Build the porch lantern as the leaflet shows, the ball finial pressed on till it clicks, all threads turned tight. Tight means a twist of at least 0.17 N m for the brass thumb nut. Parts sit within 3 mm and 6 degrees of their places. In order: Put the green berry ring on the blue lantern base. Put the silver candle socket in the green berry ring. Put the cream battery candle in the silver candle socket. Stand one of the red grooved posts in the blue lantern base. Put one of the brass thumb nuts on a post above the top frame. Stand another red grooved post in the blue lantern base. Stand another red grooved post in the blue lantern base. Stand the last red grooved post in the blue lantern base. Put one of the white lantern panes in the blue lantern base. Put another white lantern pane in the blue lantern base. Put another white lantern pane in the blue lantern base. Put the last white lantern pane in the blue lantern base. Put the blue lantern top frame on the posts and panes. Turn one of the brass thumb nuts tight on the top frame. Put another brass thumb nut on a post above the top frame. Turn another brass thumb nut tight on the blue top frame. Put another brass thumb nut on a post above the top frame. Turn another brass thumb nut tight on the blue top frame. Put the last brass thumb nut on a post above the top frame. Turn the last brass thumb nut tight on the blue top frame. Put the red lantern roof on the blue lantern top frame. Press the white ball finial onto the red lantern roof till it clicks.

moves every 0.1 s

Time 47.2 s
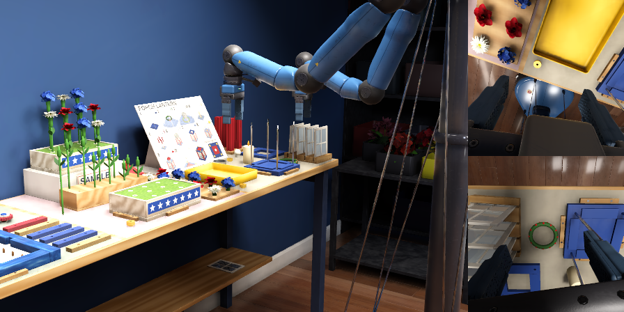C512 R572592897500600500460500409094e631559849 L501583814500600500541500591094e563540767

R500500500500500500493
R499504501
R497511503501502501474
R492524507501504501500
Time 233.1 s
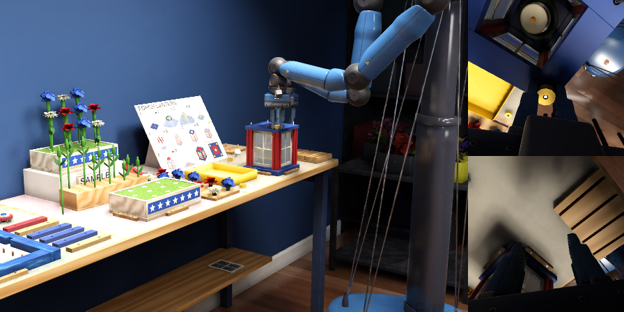C512 R555603926495600503594504534055e626565887 L543596856500600500595500469022e611542814

L500500500500557500500
L500500500500557500500
L500500500500558500500
L500500500500545500510
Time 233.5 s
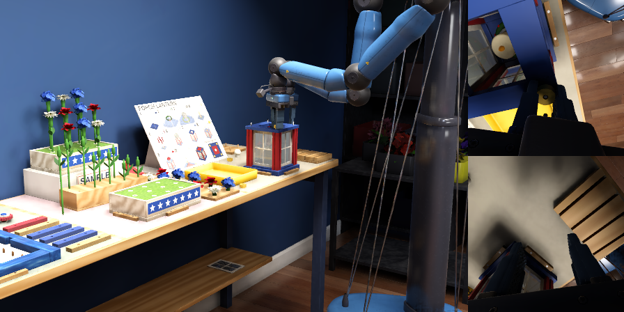C512 R555603926495600503594504534055e626565887 L543596856500600500547500412022e611542814

L500499500500521500509
hold
hold
hold
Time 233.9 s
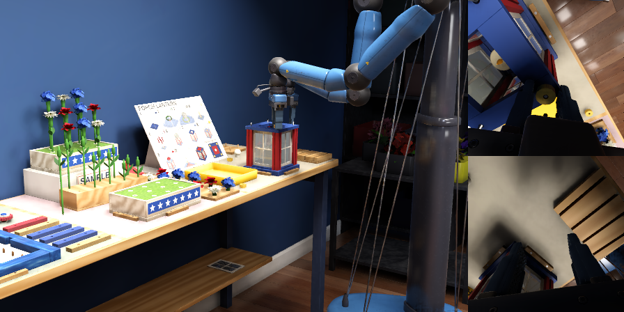C512 R554603926495600503594504534055e626565887 L543596856500600500519500402031e611542814

hold
L501500500500487500500
L500500500500464500500
L500500500500448500500
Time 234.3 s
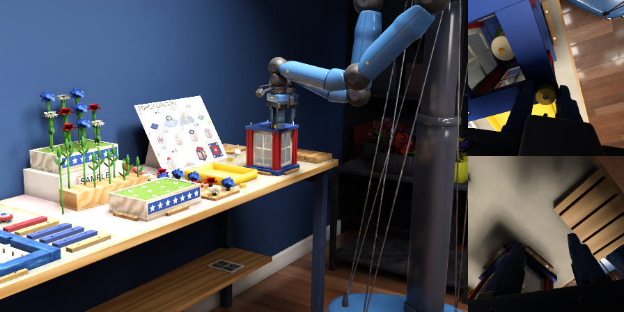C512 R555603926495600503594504534055e626565887 L543596856500600500553500415031e611542814

L500500500500443500500
L501500500500443500500
L501500500500443500500
L500500500500443500500
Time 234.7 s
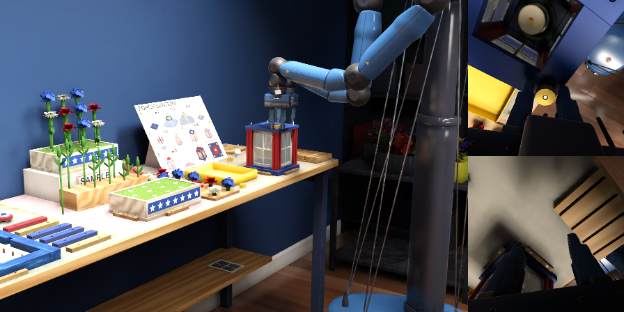C512 R555603926495600503594504534055e626565887 L543596856500600500599500486031e611542814

L500500500500443500500
L500499500500443500500
L500499500500443500500
L500500500500443500500
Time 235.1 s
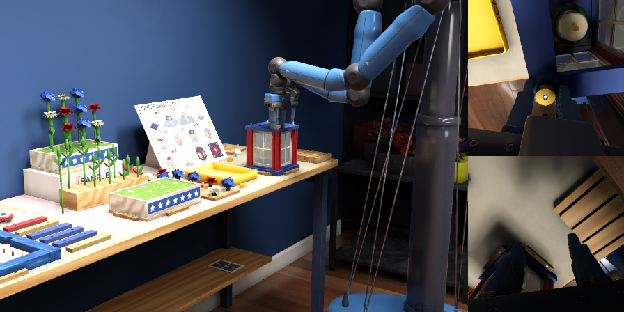C512 R555603926495600503594504534055e626565887 L543596856500600500581500558031e611542814

L500500500500443500500
L500500500500443500500
L500499500500443500500
L501499500500443500500
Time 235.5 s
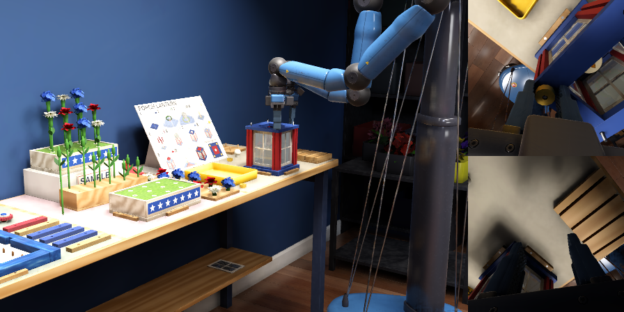C512 R555603926495600503594504534055e626565887 L543596856500600500497500600031e611542814

L501500500500443500500
L500500500500443500500
L500500500500443500500
L500500499500442500500
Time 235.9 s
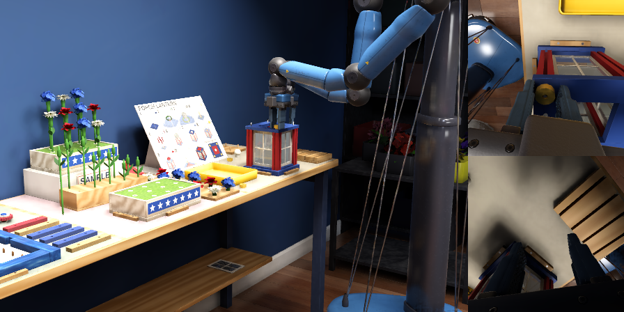C512 R555603926495600503594504534055e626565887 L543596856500600500429500570031e611542814

L500500499500442500500
L500499500500443500500
L500499500500443500500
L500500500500443501500
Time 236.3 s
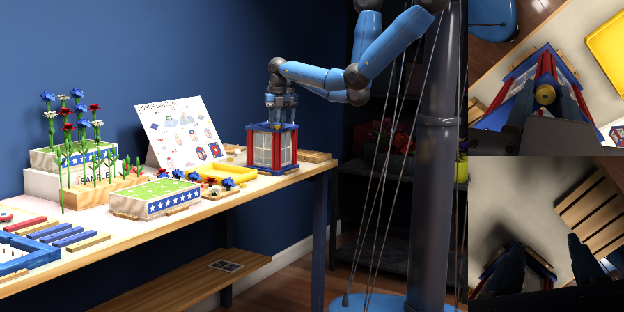C512 R555603926495600503594504534055e626565887 L543596856500600500402500479031e610542814

L500500500500443501500
L501500500500456500469
L501500500500479500500
hold
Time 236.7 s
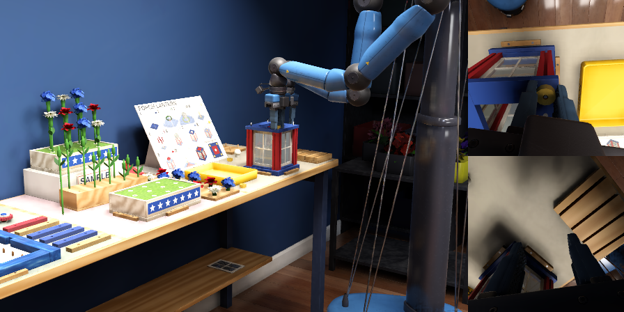C512 R555603926495600503594504534055e626565887 L543596856500600500425500434024e611542814

hold
hold
hold
L500500500500513500500
L500500500500535500500
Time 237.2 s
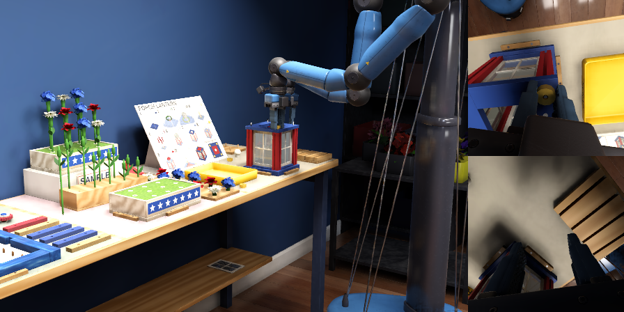C512 R555603926495600503594504534055e626565887 L543596856500600500420500440023e611542814

L500500500500549500500
L500500500500553500500
L500500500500554500500
L500500500500555500500
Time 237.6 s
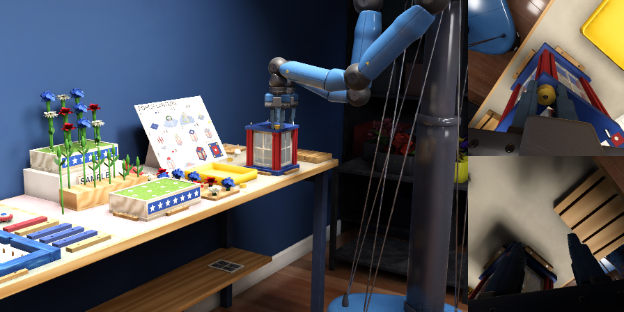C512 R555603926495600503594504534055e626565887 L543596856500600500403500524023e611542814

L500500500500555500500
L500500500500554500500
L500500500500554500500
L500500500500555500500
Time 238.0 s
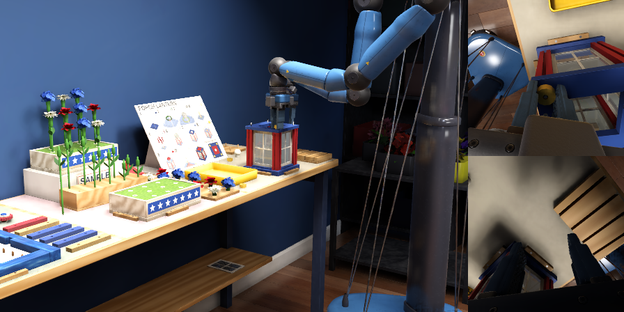C512 R555603926495600503594504534055e626565887 L543596856500600500453500588023e611542814

L500500500500555500500
L500500500500554500500
L500500500500554500500
L500500500500554500500
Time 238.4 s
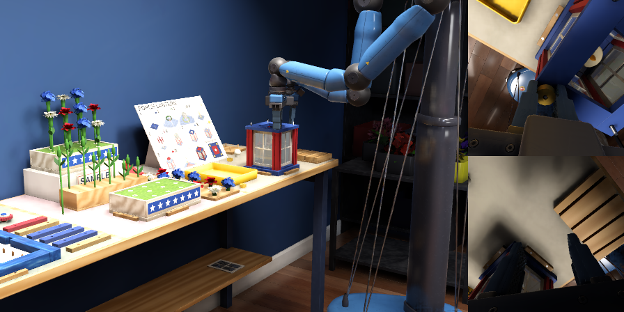C512 R555603926495600503594504534055e626565887 L543596856500600500523500597023e611542814

L500500500500555500500
L500500500500555500500
L500500500500554500500
L500500500500554500500
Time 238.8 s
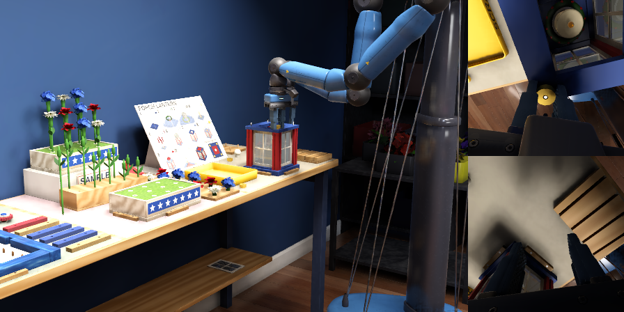C512 R555603926495600503594504534055e626565887 L543596856500600500592500539023e611542814

L500500500500555500500
L500500500500555500500
L500500500500551500500
L500500500500545500500
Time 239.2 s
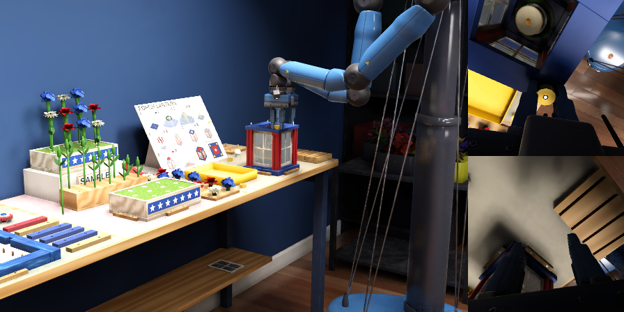C512 R555603926495600503594504534055e626565887 L543596856500600500595500470023e611542814

L500500500500541500500
L500500500500540500500
L500500500500539500500
L500499500500540500500
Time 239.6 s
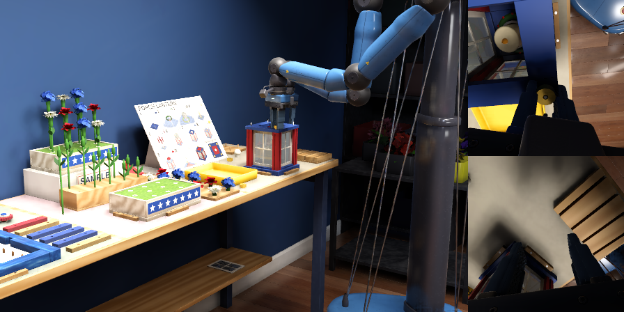C512 R555603926495600503594504534055e626565887 L543596856500600500555500417024e611542814

L500499500500532500500
L500500500500515500500
hold
hold
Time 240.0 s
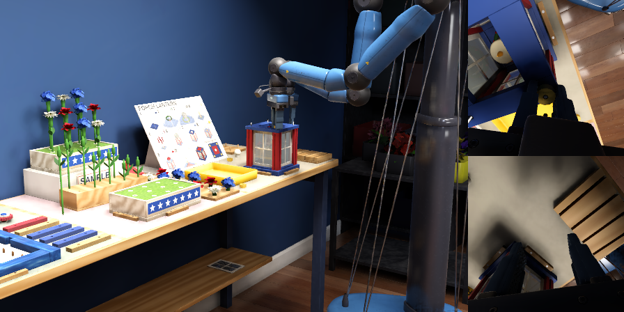C512 R555603926495600503594504534055e626565887 L543596856500600500536500407022e611542814

L500500500500508500500
L500500500500515500500
L500500500500511500500
hold
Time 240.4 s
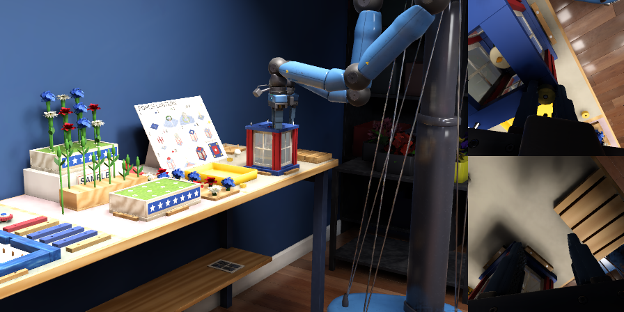C512 R555603926495600503594504534055e626565887 L543596856500600500524500403022e611542814

hold
R491504499501497500500 L501500500500502500511
R480508497501494501500 L501498500
R467512495502491501500 L502488496
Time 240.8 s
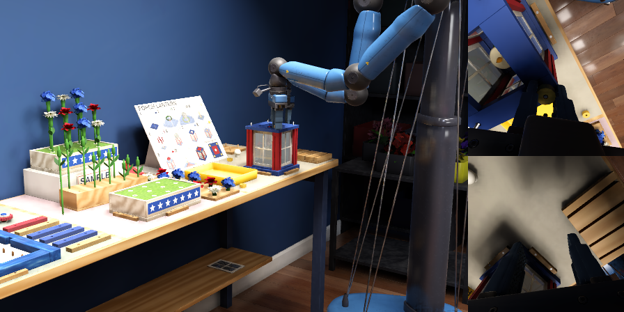C512 R548605925494600504592504540055e623565888 L543595856500600500523500403030e611542814

R458516494502489502500 L503476488
R452518493503487502500 L507477470500500500500
R450519492503486502500 L511483454500498501500
R449520491504485502500 L516493447501493503500
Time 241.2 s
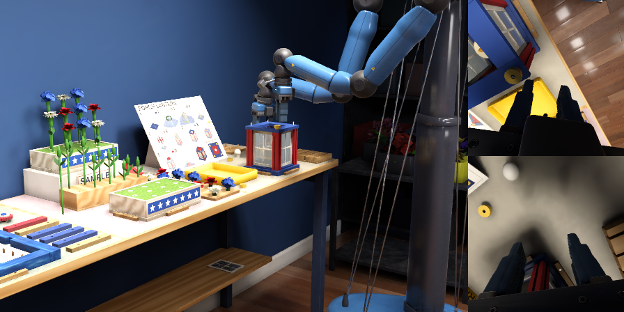C512 R527614921491599506582504558055e610563892 L547586841498600500525501403033e615548807

R450522492504485502491 L519501447503488505500
R451525493504485502500 L521506447503485505500
R454528494504486502484 L522507448501484505500
R459528494503487502500 L522508447500483503500
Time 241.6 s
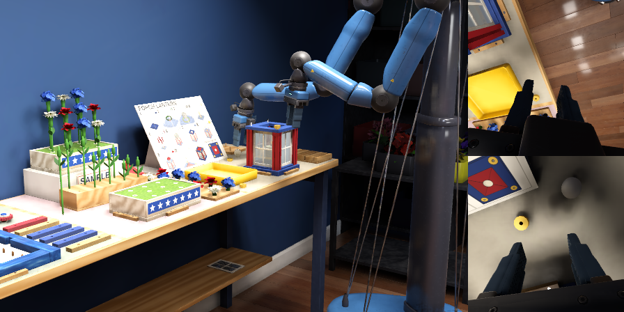C512 R509624918488599510569501573055e593557894 L555588821490599503543507410033e630559793

R465527495503488502482 L523508446500482501500
R475521497502491502500 L524508445500482500500
R484513498502495501500 L524508445499483500500
R492505499501497501500 L524508445499483500500
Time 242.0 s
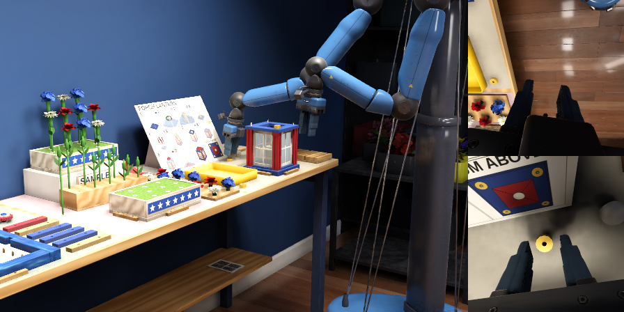C512 R496634916485598511558499582037e580549895 L567592794489599500567508426033e645564784

L524508446499483499500
L525508446499483498500
L525508446499483498500
L524509446499483498500
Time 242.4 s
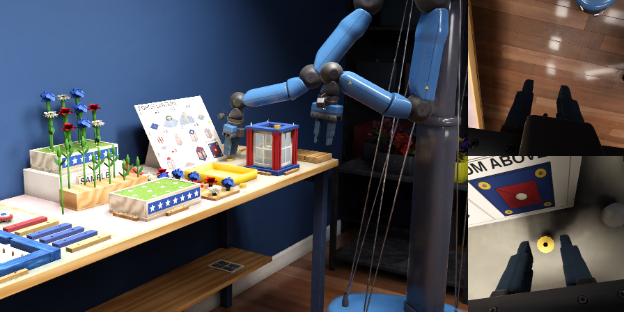C512 R496634916484598511557500582037e579549895 L578595771491600498584506446033e656565781

L523508447500483497500
L523508447500483497500
L524508446500483497500
L524508446500483498500
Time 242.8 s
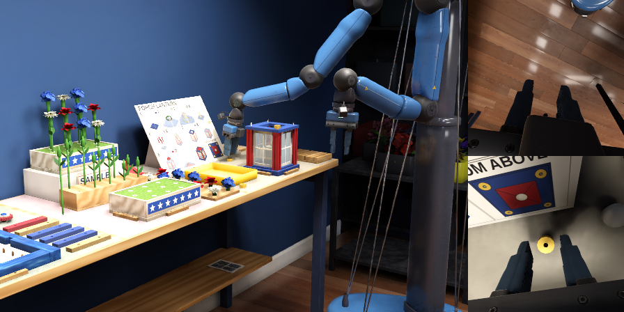C512 R496634916484598511557500582037e579549895 L589599748496600497595503469033e660566781

L524508446500483499500
L522508449500484500500
L519507454499485501500
L514505466499489500500
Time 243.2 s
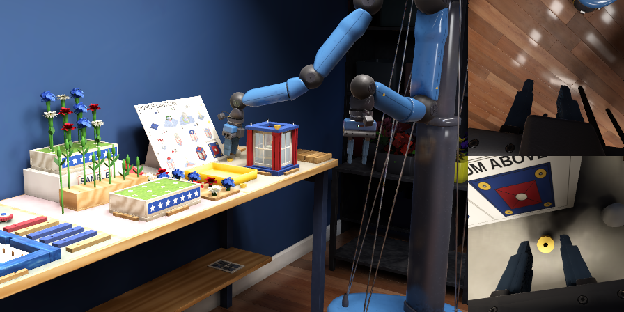C512 R496634916484598511557500582037e579549895 L598602727496600497600504492033e659565779

L509503478499493500500
L504501489
hold
hold
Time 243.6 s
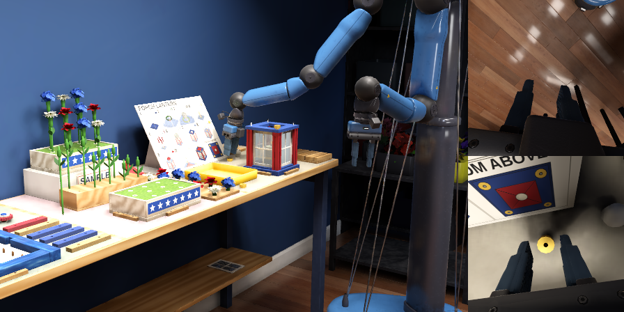C512 R496634916484598511557500582037e579549895 L600602723496600496600504496033e659565778

L500500500
R500501500
R501508498
R501514497
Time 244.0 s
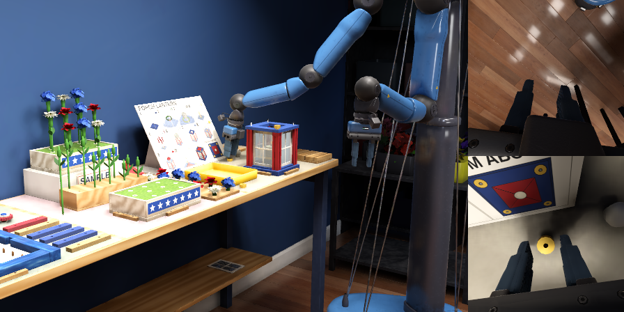C512 R497636916484598511557500582037e579548895 L600602723496600496600504496033e659565778

R501515498
R500512500500500500463
R500507501
R500502500
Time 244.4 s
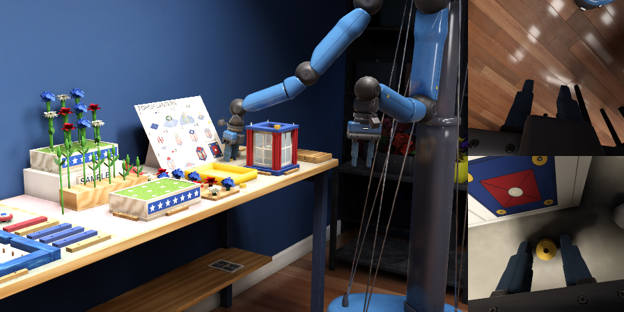C512 R496641916484598511557500582037e575546896 L600602723496600496600504496033e659565778

R501501500
hold
hold
hold
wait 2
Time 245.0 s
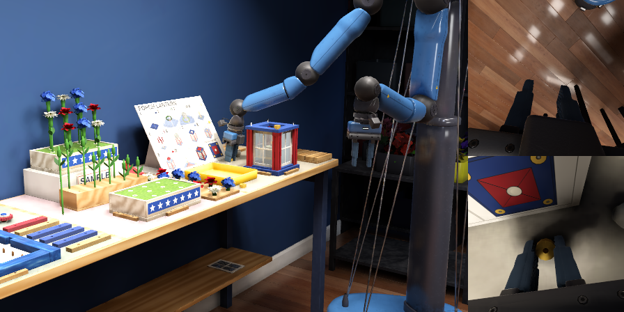C512 R496641916484598511557500582024e575546896 L600602723496600496600504496033e659565778

R502487504500501500500
R505474510
R510463519500502500500
R513456527500503500500
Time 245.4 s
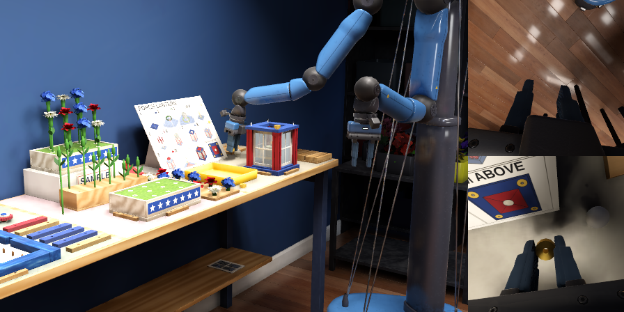C512 R499628922484598511559500581024e583551896 L600602723496600496600504496033e658565778

R515453532500503500500
R515453533500503499500
R514453532500504499500
R514453532500504499500
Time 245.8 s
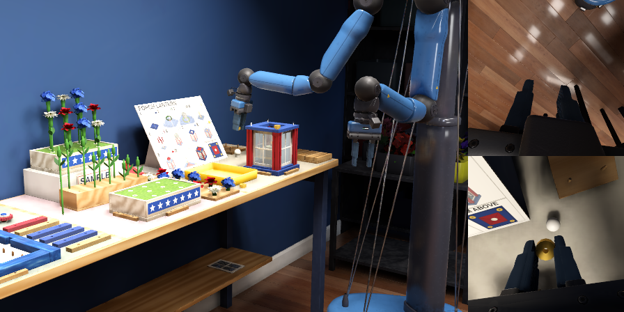C512 R505610934485598512563500578024e589554900 L600602723496600496600504496033e659565778

R515453532500503499500
R514453532500503500500
R514453532501503500500
R513456530501503500500
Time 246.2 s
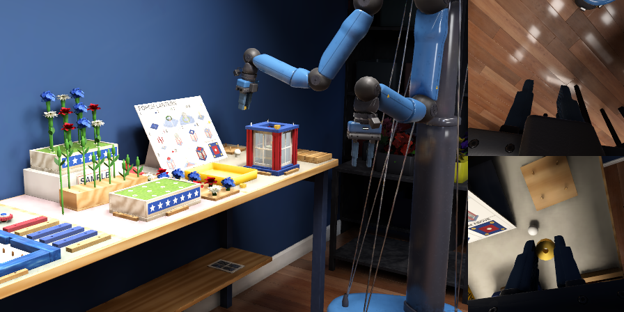C512 R511589948485598513566500575024e589552906 L600602723496600496600504496033e658565778

R510467522500502499500
R506478515500502499500
R503489508
hold
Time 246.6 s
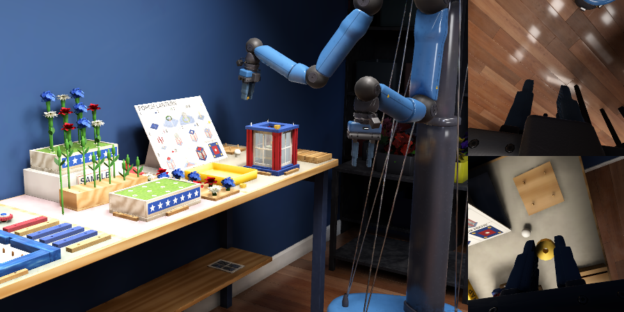C512 R514579956486598513568500573024e587550910 L600602723496600496600504496033e659565778

hold
hold
hold
B501500500
B502503498
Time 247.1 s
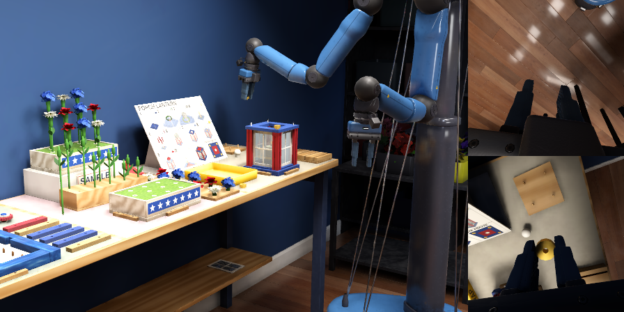C512 R514579956486598513568499573024e587550910 L600602723496600496600504496033e658565778

B504508494
B507514489
B510519485
B513525481
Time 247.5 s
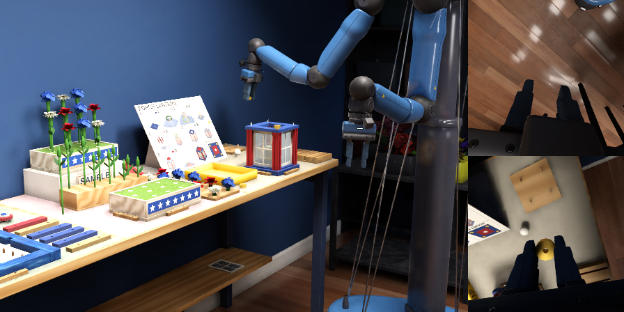C512 R517579954487598514571500570024e588550906 L594602719496600496600504492033e655565772

B515530478
B518535474
B521538470
B524543466
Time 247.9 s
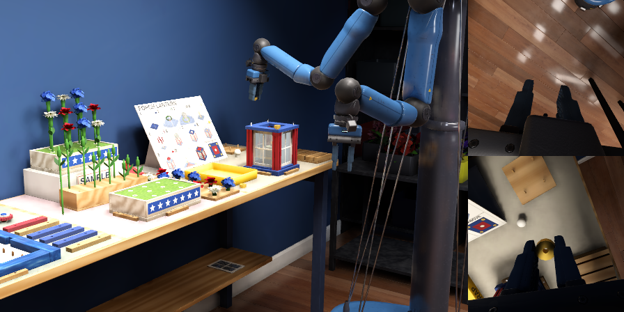C512 R524579948488598515577500564024e590550896 L580602707495600496599504484033e647565756

B525547463
B527550461
R500499498 B529553458
B531556456
